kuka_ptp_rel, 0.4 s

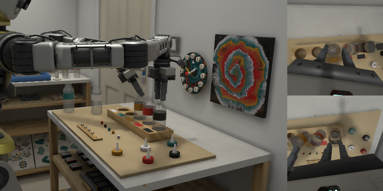R joints 93 38 -88 71 -89 95 -144, 548 -248 177, 0 0 -100, -6 -100 0, 23. L joints 93 3 -96 70 72 -62 46, 577 -92 165, 47 -25 -85, -46 -89 0, 44. Torso joints 436. Base. Camera -306 -1143 448, 64 74 -21, 76 -65 3

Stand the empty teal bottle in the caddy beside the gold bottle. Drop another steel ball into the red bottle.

R: PTP_REL {A1 0.42, A2 -0.01, A3 0.13, A4 -0.03, A5 0.18, A6 0.46, A7 0.00}
R: GRIP(22.4)
L: PTP_REL {A1 1.56, A2 0.00, A3 -0.89, A4 0.14, A5 1.69, A6 0.24, A7 0.06}
L: GRIP(44.2)
